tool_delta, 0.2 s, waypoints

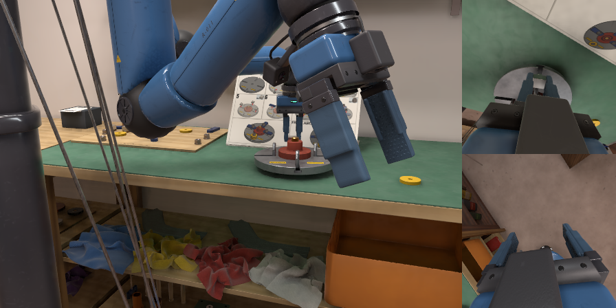R 140 113 394, 33 89 -31, -68 0 -73, 94. L 177 272 1195, 0 100 0, 100 0 -7, 25. Base. Camera 337, 0 26 97, 100 1 0

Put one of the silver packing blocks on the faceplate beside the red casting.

R500500500 L500500500500500500475 B500500500
